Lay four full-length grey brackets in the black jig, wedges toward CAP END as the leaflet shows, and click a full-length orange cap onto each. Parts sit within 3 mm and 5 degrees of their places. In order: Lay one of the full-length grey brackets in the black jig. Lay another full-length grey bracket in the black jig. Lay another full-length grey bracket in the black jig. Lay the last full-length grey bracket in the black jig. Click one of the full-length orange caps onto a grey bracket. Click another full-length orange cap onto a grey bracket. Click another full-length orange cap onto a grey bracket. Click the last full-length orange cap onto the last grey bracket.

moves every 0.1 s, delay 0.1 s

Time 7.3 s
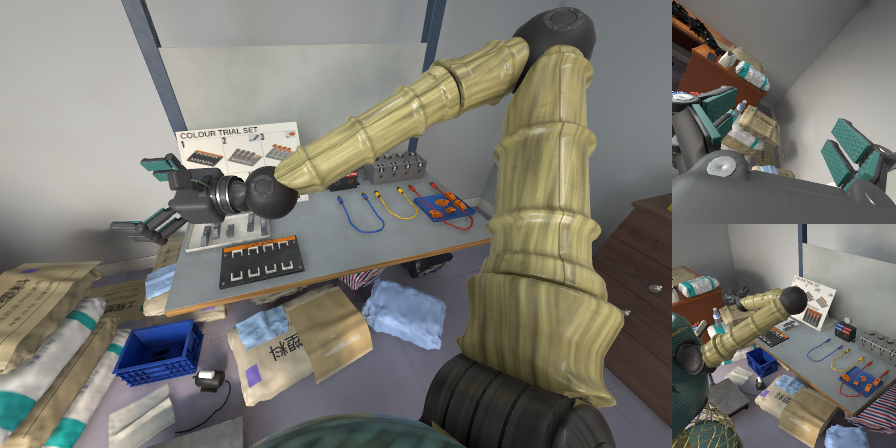C539 R419563339400507502499460592112e584513369 E464538

hold
B500500495
B500500481
B500500463
R502499500 B500500448
B500500439
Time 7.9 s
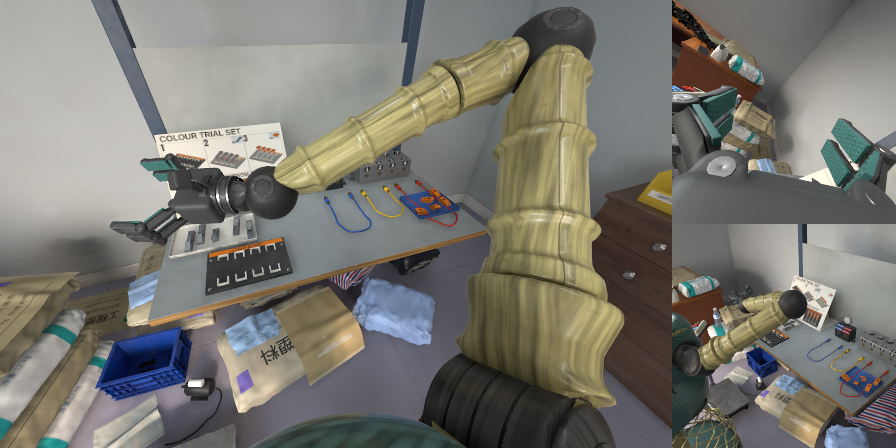C539 R419563339400507502499460592112e585514369 E464538

R501500500 B500500436
B500500439
B500500448
B500500463
B500500481
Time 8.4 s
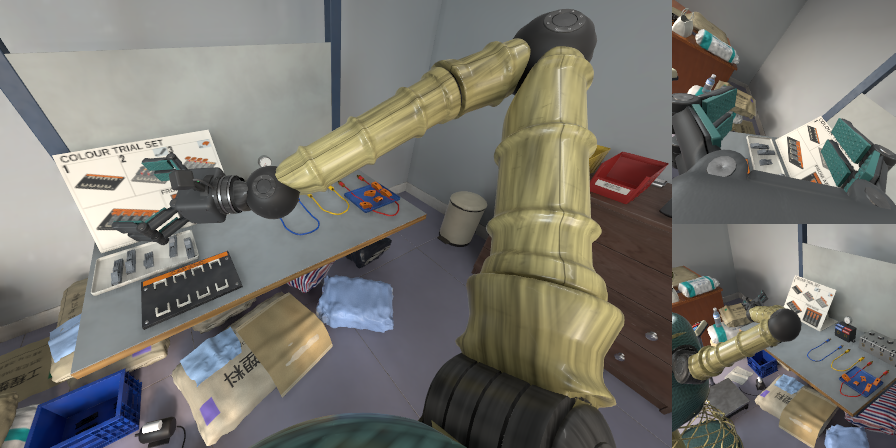C539 R419563339400507502499460592112e585514369 E464538

R497500499
hold
hold
hold
hold
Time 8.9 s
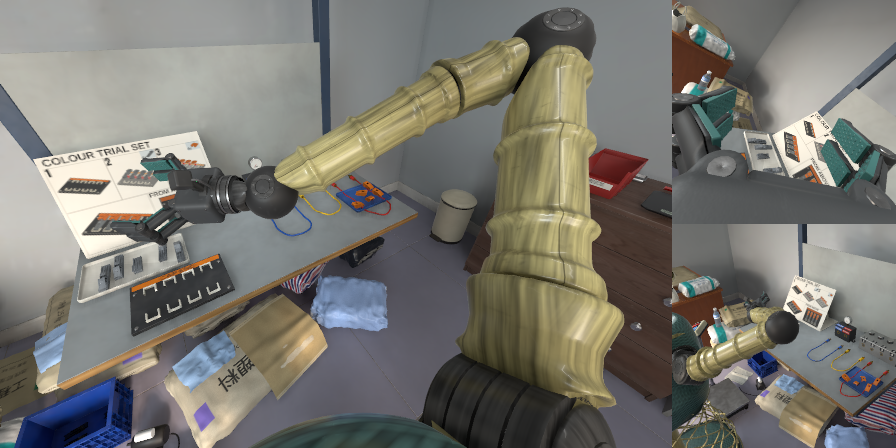C539 R419563339400507502499460592112e585514369 E464538

hold
E504500
E522503
E553507
E588511
E615514
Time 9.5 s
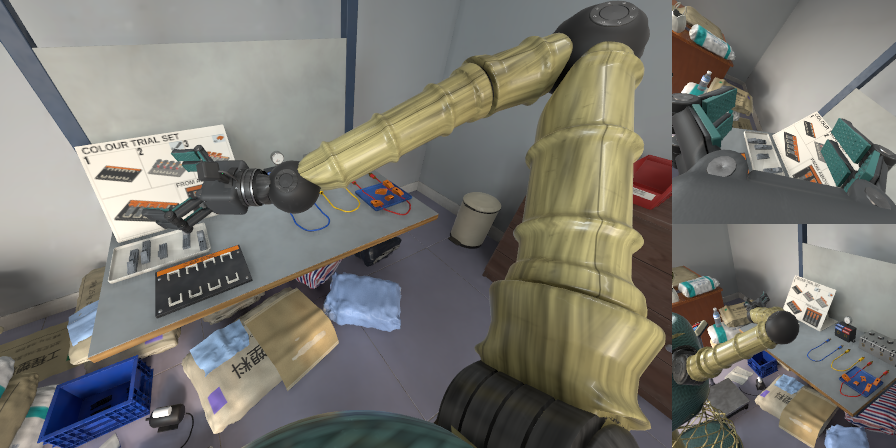C540 R440563353402507519515460591112e608513352 E474540

E630516
E627516
E609514
E576510
hold
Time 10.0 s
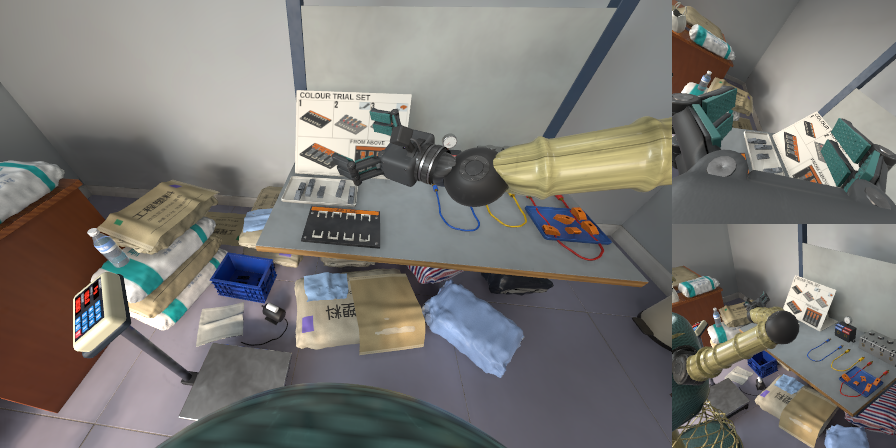C545 R524561367432507573565460565112e661511270 E510544

hold
hold
hold
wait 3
R500501501500500500460
R500503502500501500460
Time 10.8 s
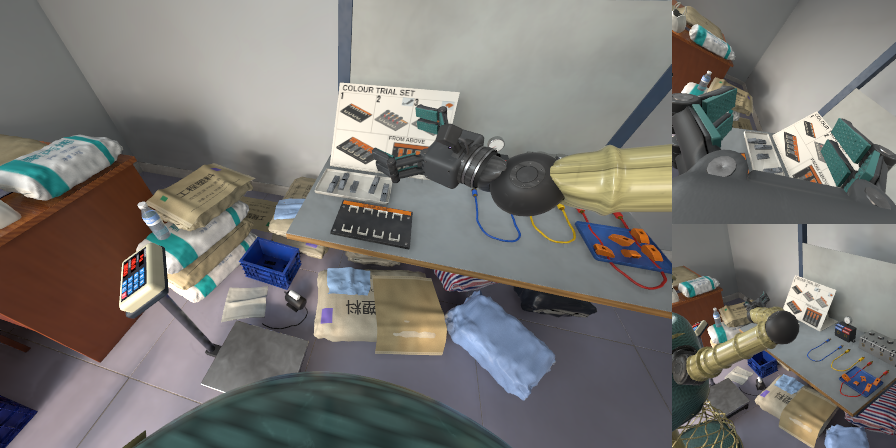C545 R532561366436507577569460561112e663511260 E513545

R500507505500503500460
R500512509500506500460
R502518516499509500475
R503523523498513500500
R505527529496518499500
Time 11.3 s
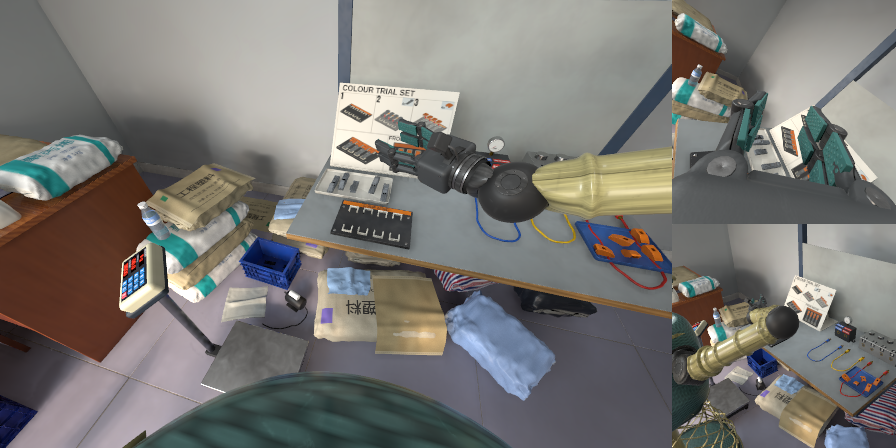C545 R533567372444508583575461554050e656507270 E513545

R506529534494522499500
R506529537490525500500e439466543
R507530539486528501500
R507529540482529502500
R506529540479530504500
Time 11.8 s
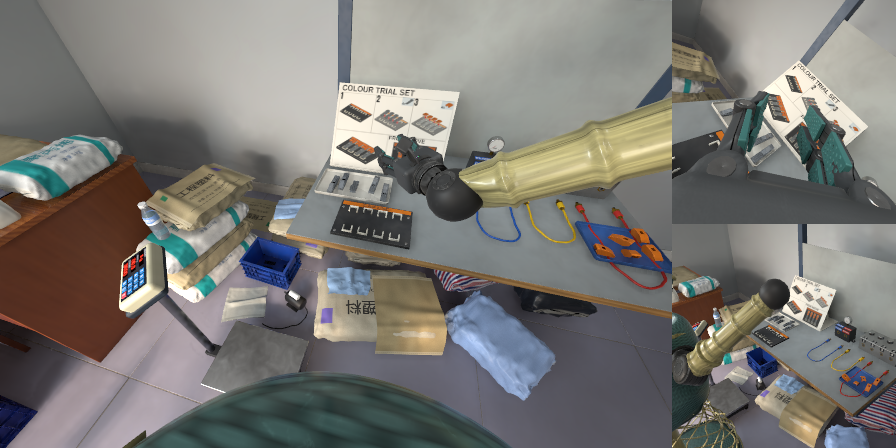C545 R537583391483524596591468524050e626492291 E513545

R506529539478529507500
R506529538478527509500
R506529538477524511500
R505529538478520512500
R504529536480515513500
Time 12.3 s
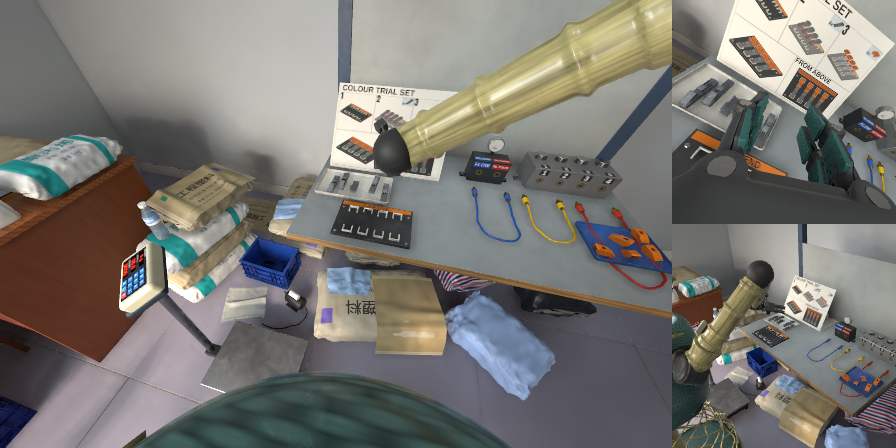C545 R540600412520561577598484488050e601491307 E513545

R504528534482510513500
R504527529485506511500
R504525524488503509500
R502520517491501507500
R502515512494500505500
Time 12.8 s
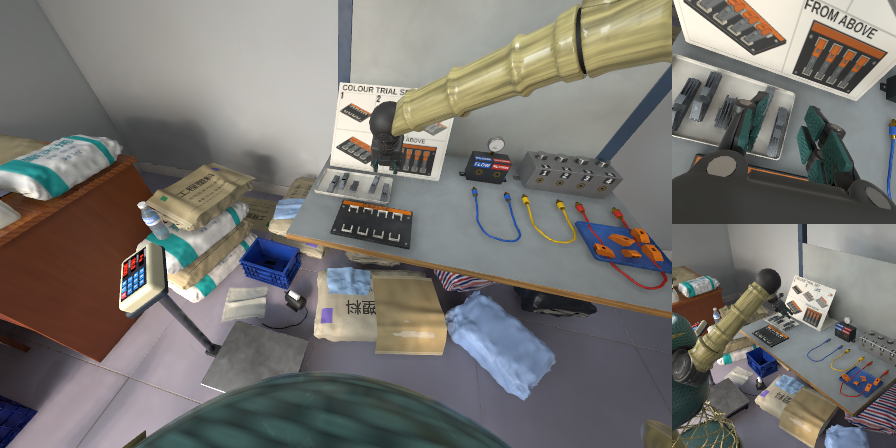C545 R542615427515584552597497476050e604506319 E513545

R500509506497499503500
R500503503
R500500500500500500500
R501500500
hold
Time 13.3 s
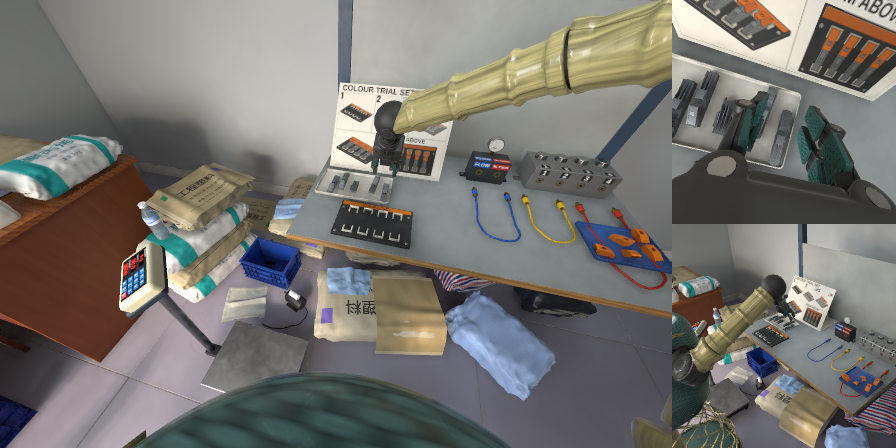C545 R542618430512587548597500476050e605509321 E513545

R500500500
R499500500
hold
R500501500500500500482
R503503500
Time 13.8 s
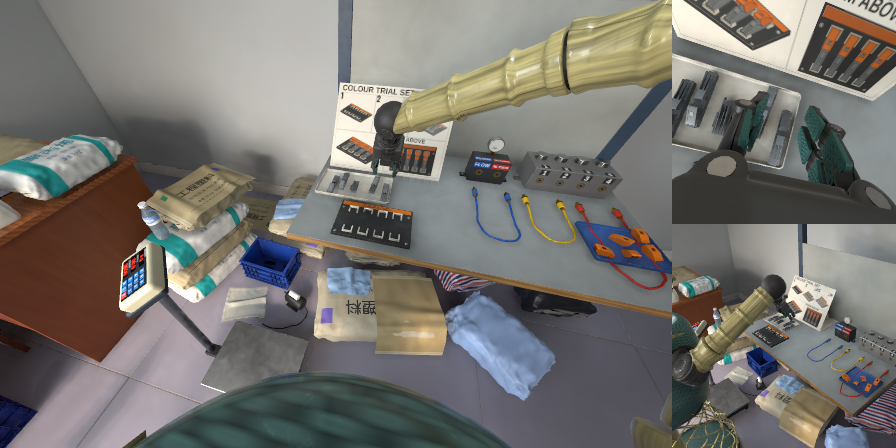C545 R543618430512587548597500476045e605510321 E513545

R505508500500501500500
R507513501
R506517501
R504519501
R502518500
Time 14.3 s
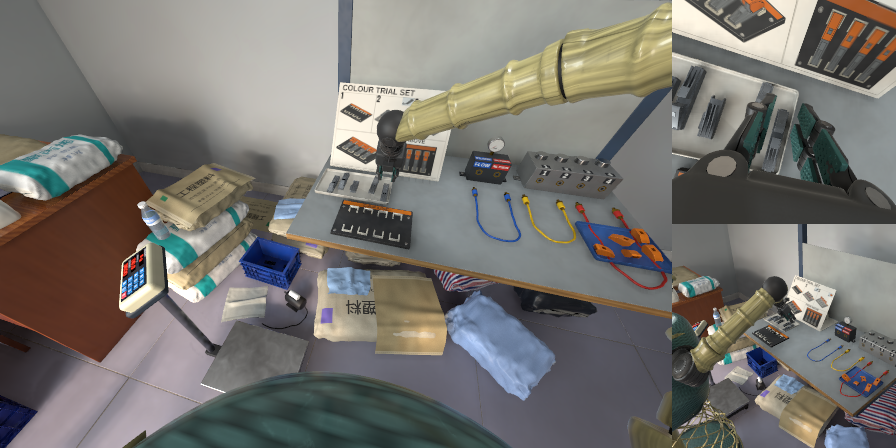C545 R545625430512587548597500476032e606513323 E513545

R501516500
R500513500
R499509500
R499505500
hold
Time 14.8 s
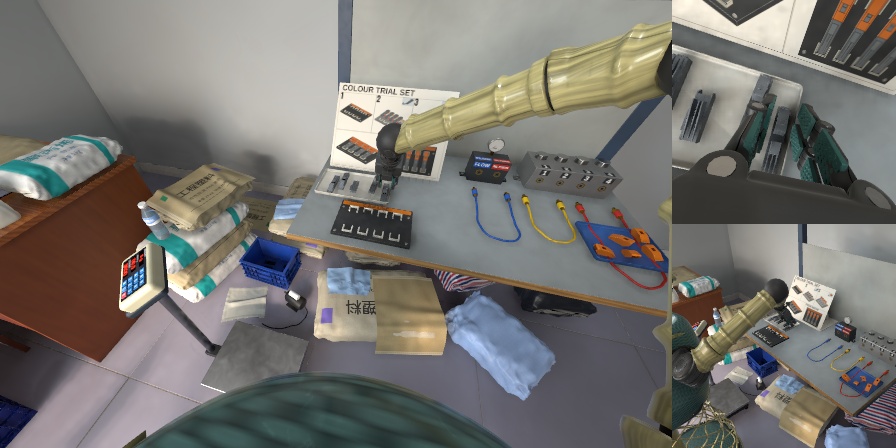C545 R546632431512587548597500476032e605516325 E513545

hold
R500500499500501500468
hold
hold
hold
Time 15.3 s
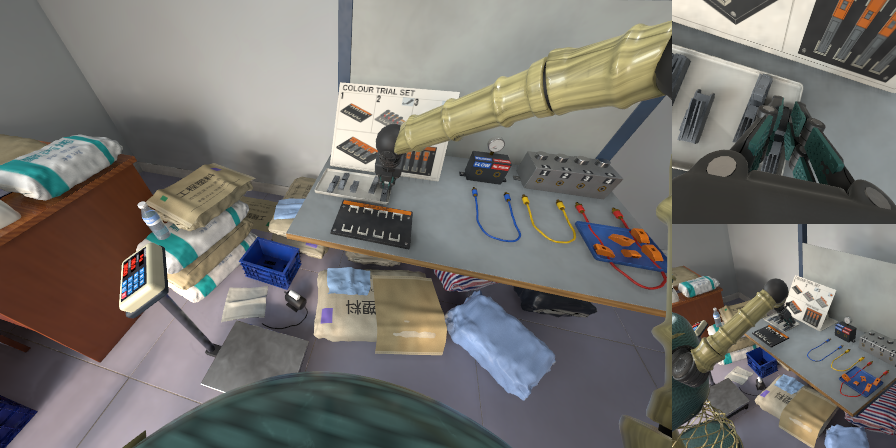C545 R546632430513587548597500475014e605516325 E513545

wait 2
R500496500
R500491499
R500481497
R500472494
R500472488
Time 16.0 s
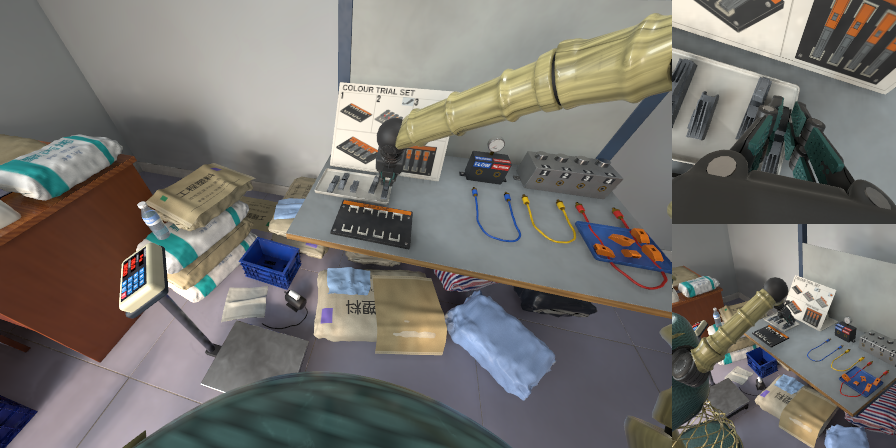C545 R546624429513587548597500475014e606512322 E513545

R501478483
R502487478500499500500
R501495472
R502500466
R502501462
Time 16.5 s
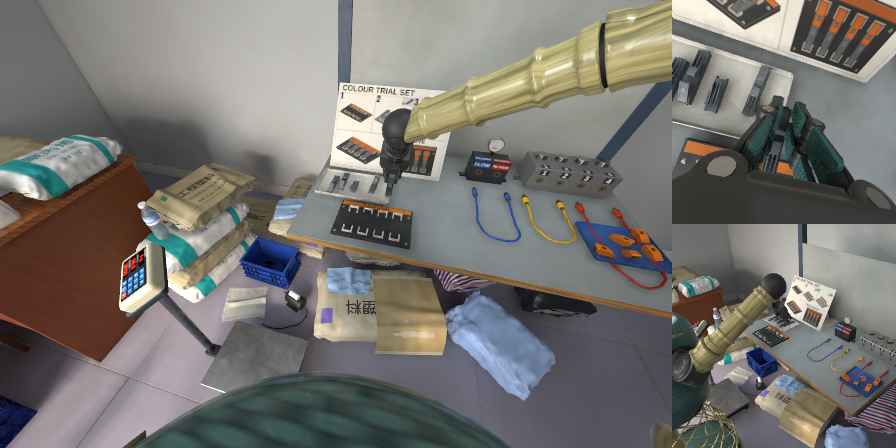C545 R547618416512586549597500476014e611504313 E513545

R502501460
R502500461
R502500463
R502500466
R502501472
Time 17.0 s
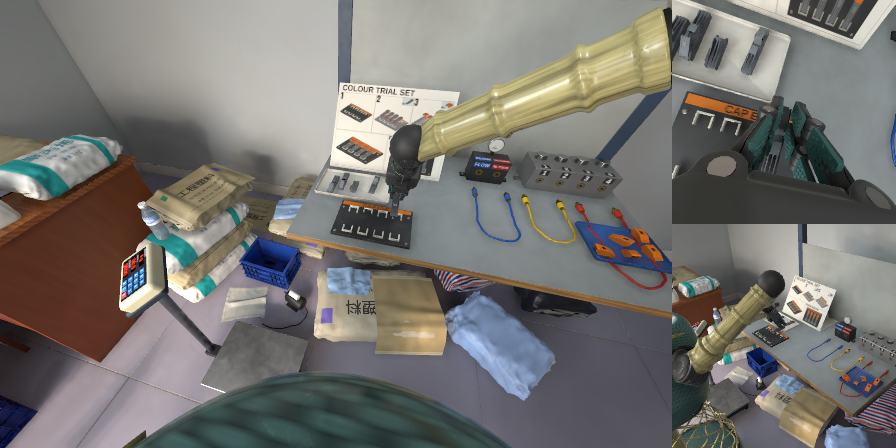C545 R548618396512586549597500476014e617497304 E513545

R501501478
R500502484499499500500
R500503489
R501506494
R500508497
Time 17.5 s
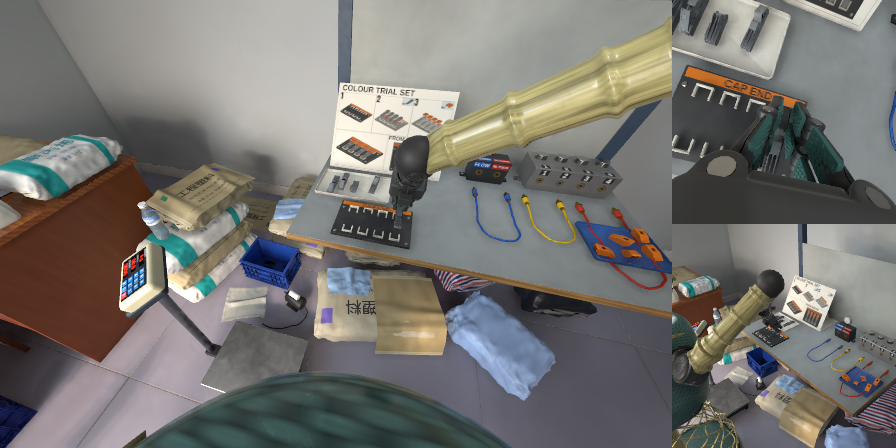C545 R549620388512587549597500477014e619496301 E513545

R500507499
R500504500
hold
hold
R499500500
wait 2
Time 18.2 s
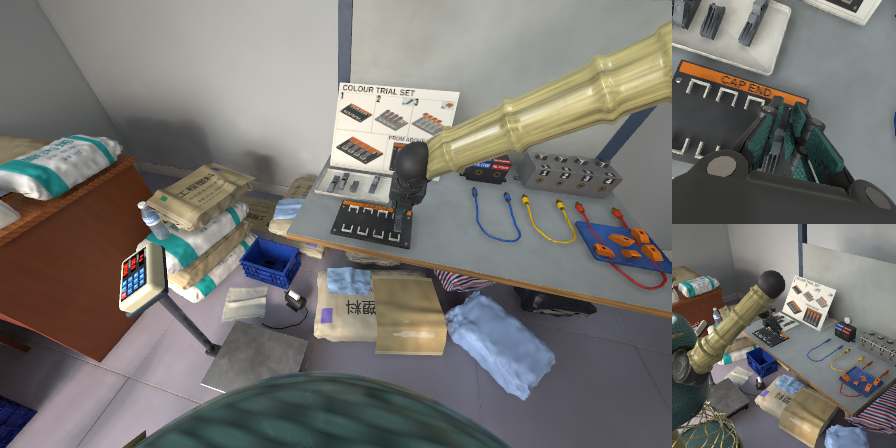C545 R549622388512587549597500477014e619497302 E513545

R500501500
R499502500500501500500
R499504501
R499506501
R499509501
R499510500500501500500
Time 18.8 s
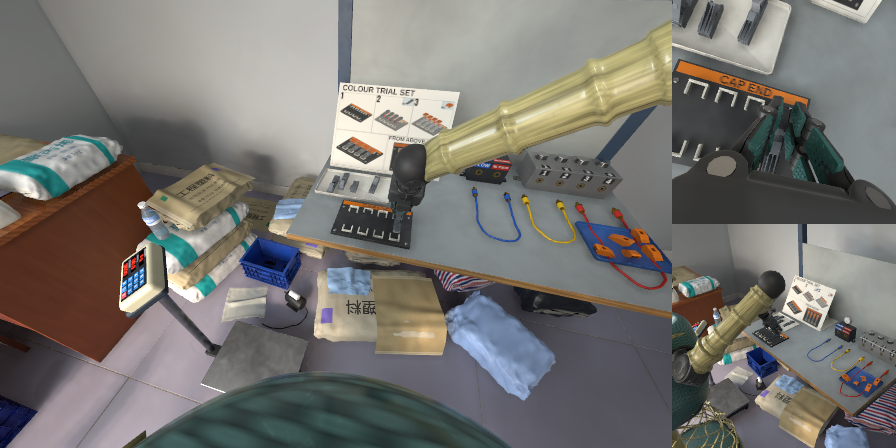C545 R549624388512587548597500476014e618498304 E513545

R499509501
R499508501
R500508500
R500507500
R500504500
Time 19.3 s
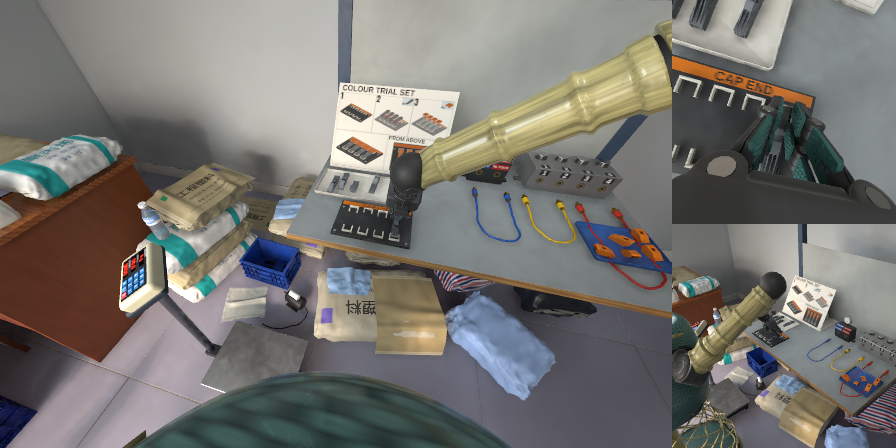C545 R549629388513587548597500475014e617500307 E513545

R500502500
hold
hold
hold
R500500500500500500512
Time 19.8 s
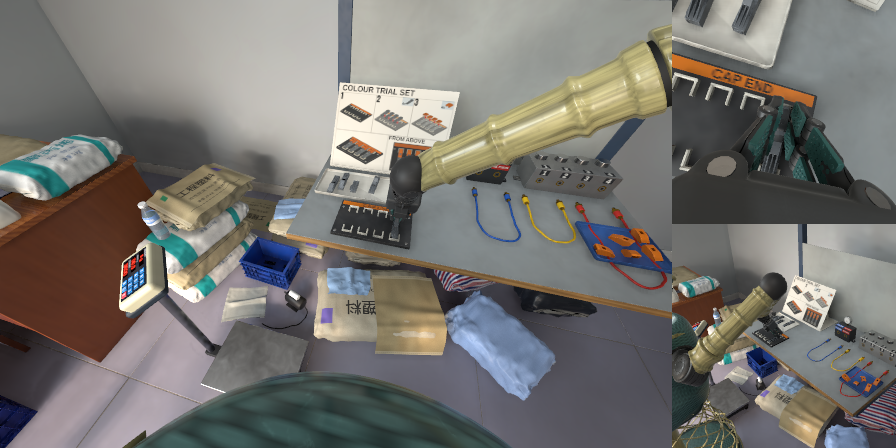C545 R549630388513587548597500475014e617501307 E513545

hold
hold
hold
R499498499
R499496499
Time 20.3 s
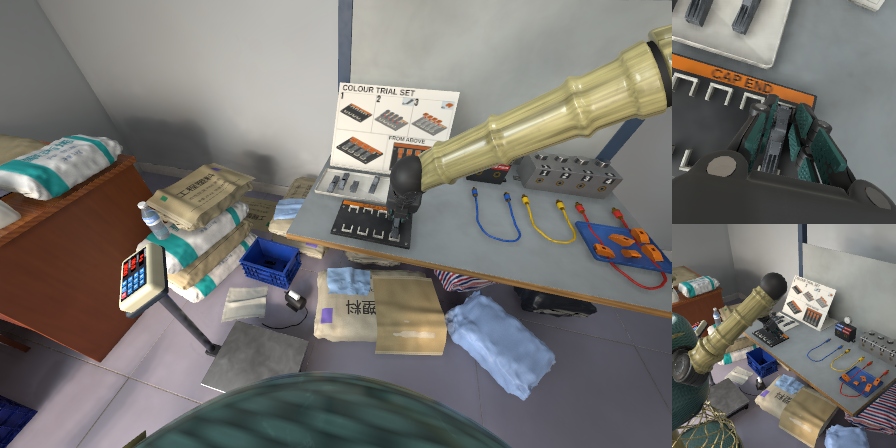C545 R549630388513587548597500475026e617501307 E513545

R499491501
R499485504
R498485510500501500500
R495490520
R492495533501501500500
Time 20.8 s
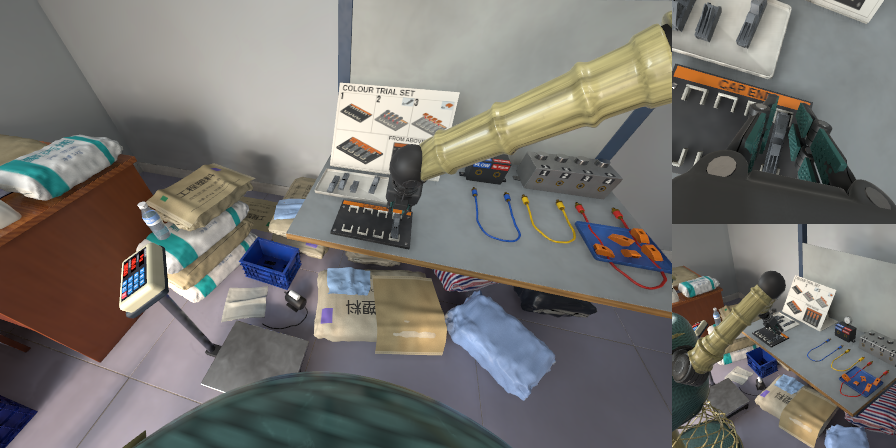C545 R548624393513587548597500474026e616499307 E513545

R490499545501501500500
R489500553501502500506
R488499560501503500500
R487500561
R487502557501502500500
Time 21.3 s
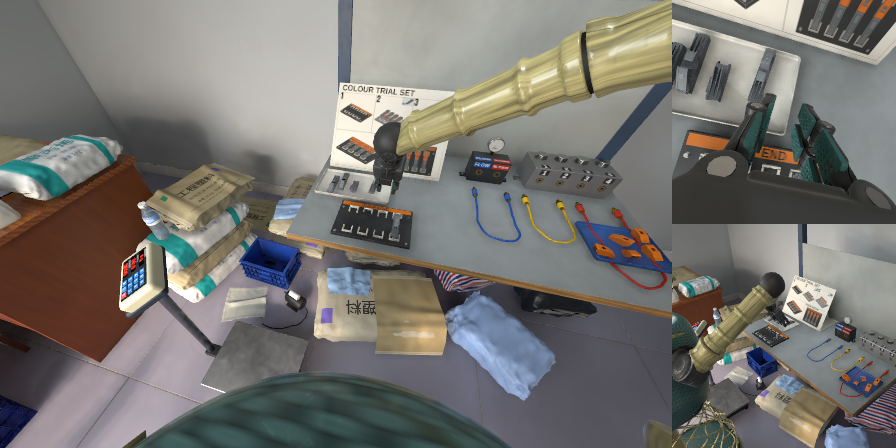C545 R541624421515587548596500471032e605508320 E513545

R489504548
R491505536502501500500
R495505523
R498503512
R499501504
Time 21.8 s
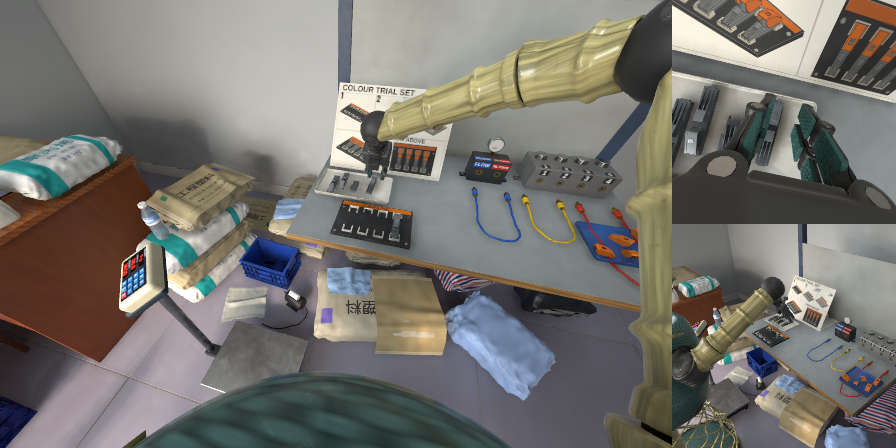C545 R537627438516586548595500469032e597517329 E513545

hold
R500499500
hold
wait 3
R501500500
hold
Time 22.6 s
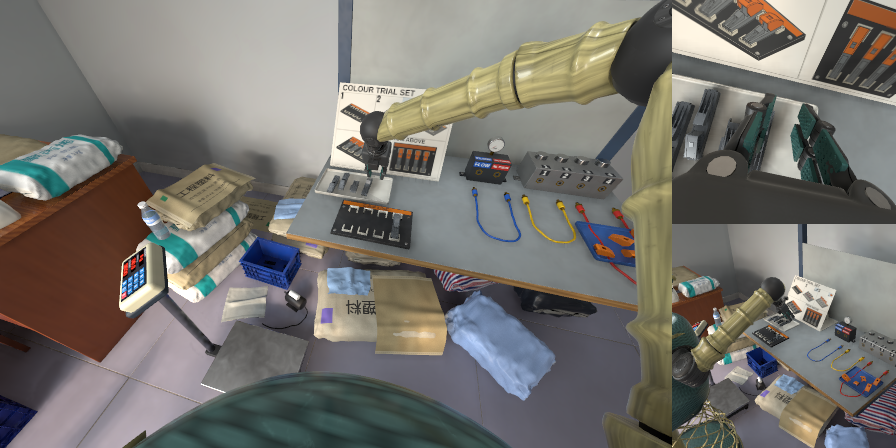C545 R537626438516586549595500469032e597517329 E513545

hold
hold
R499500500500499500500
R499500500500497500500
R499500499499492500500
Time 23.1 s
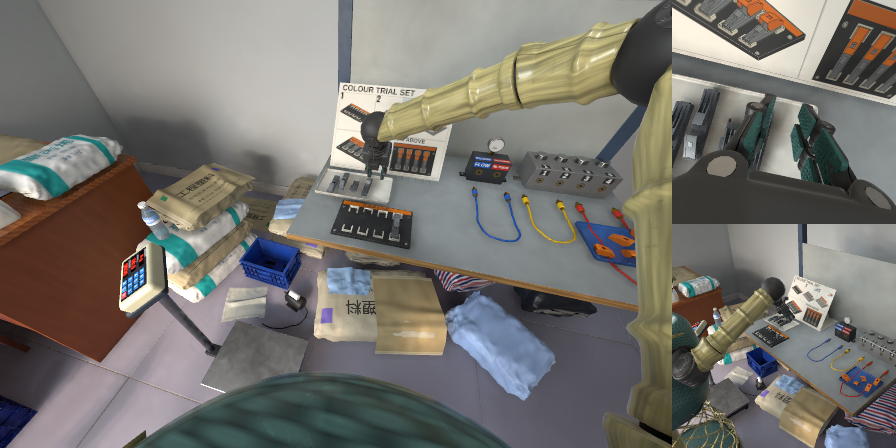C545 R537627438515586549596500471032e597517329 E513545

R498499499498486501500
R497500498497478501500
R497500498496472500500
R496501497495468498500
R495500497495466495500
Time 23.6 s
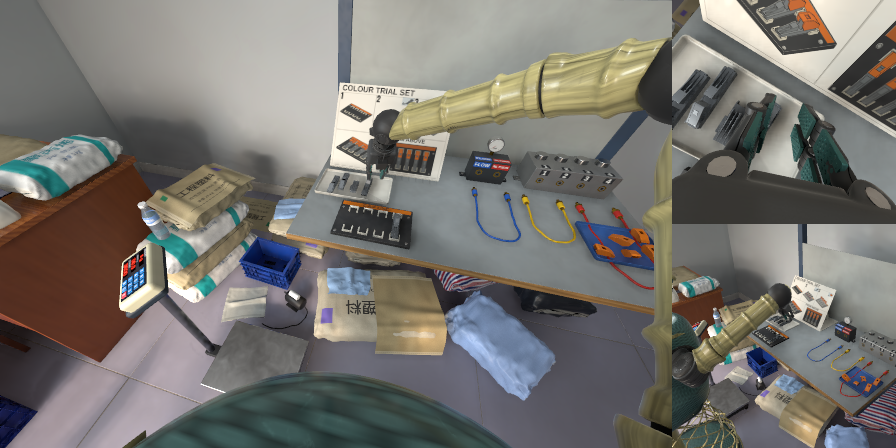C545 R535627437495589545599499513032e611524328 E513545

R496501497495465493500
R496500497494465491500
R497500497494466489500
R497501497495466487500
R497501497496466485500
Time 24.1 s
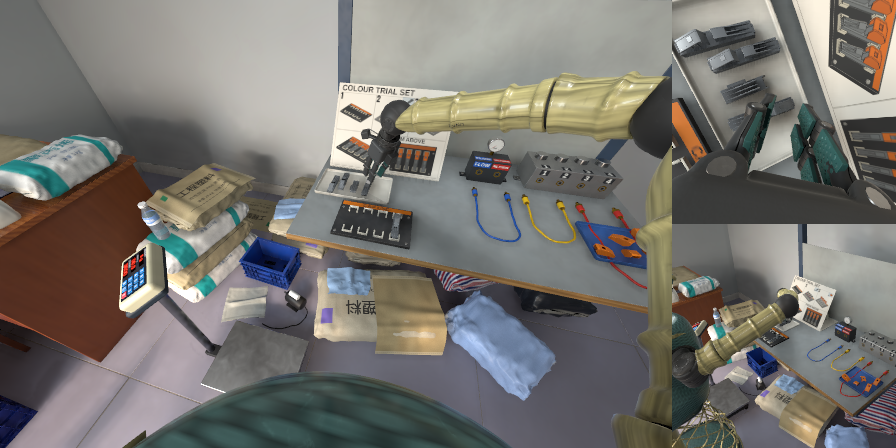C545 R534627436487595529570488570032e616535330 E513545

R496500497497466484500
R496500497498467485500
R495500498498467486500
R496500498499466488500
R496500497499466491500
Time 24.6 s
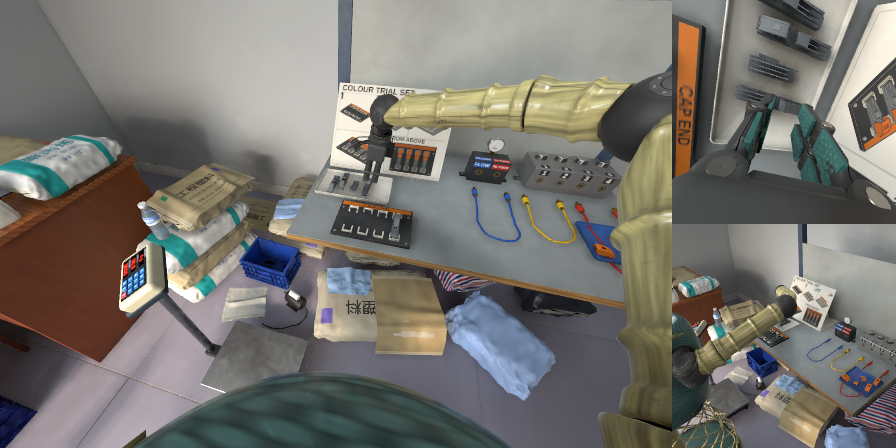C545 R532627434497598520511480597032e611538334 E513545

R497500497498465492500
R497500497497465493500
R496501497497465493500
R496501497496465494500
R496501497495465495500
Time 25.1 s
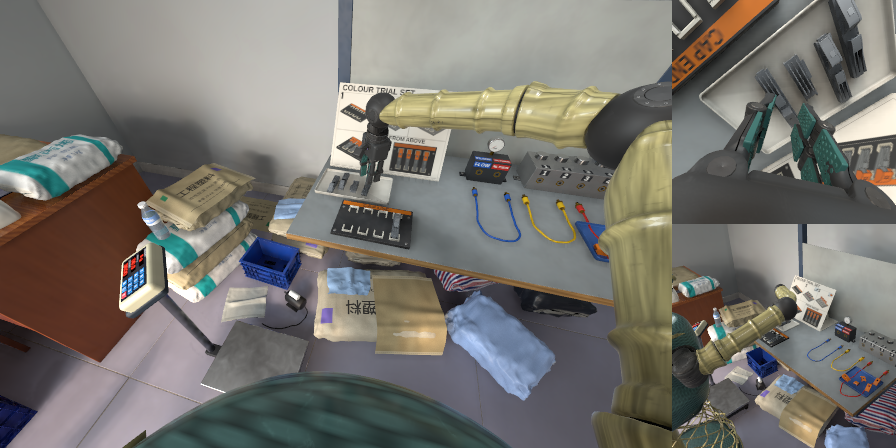C545 R530627432498599513447487584032e610543336 E513545

R496503497494465495500
R496504497494466496500
R497503498495470497500
R499503498496476498500
R498503499496482498500
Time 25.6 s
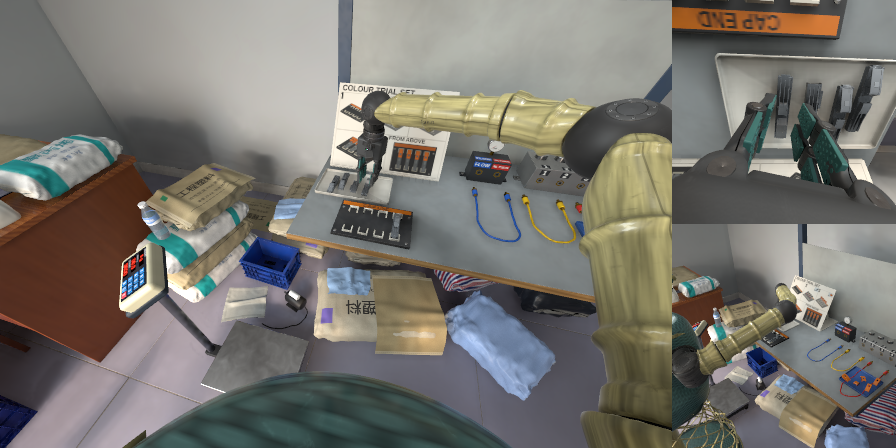C545 R529629431499600502409498541032e607549339 E513545

R498502499497489499500
R498501499499495500500
hold
hold
hold
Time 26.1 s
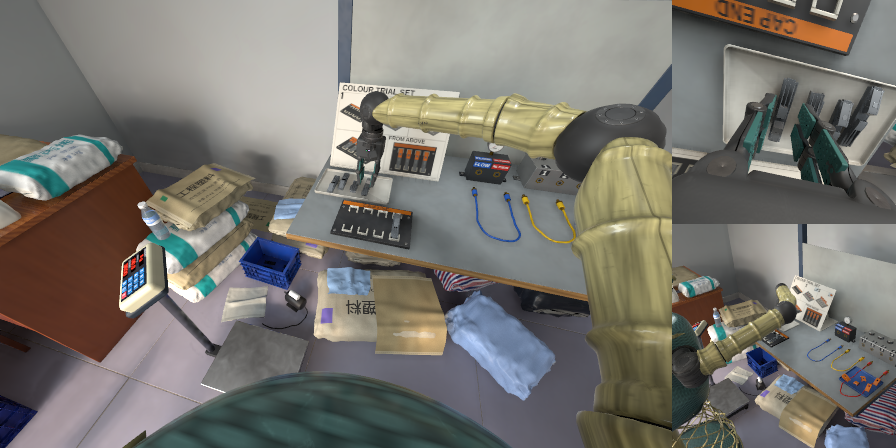C545 R528629431499600500405499531032e606550340 E513545

hold
hold
R500499500500501500494
R500499501500503500500
R500499501500508500500
R500498501500514500500
